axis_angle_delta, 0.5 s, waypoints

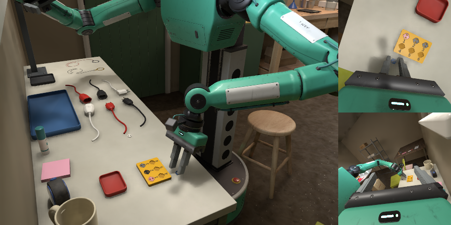R 625 -66 429, -17 98 -7, 94 14 -31, 110. L 509 402 25, 32 1 -95, 4 -100 1, 24. Camera 898 854 527, -55 -69 -48, -79 62 1

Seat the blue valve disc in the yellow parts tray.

right position: 0.0 0.0 0.0; rotation: 0.59 -0.81 -0.03 0.1
left position: 0.0 0.1 -1.3
